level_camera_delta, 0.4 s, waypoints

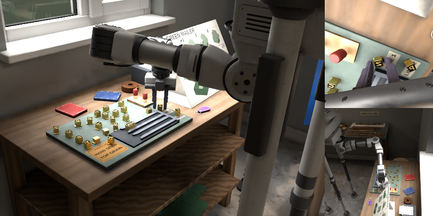R 7 577 1211, -1 100 0, 100 1 -9, 28. Base. Camera 618, 1 44 90, 100 -3 0

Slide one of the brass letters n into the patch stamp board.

R500499500500500500473 B500500500
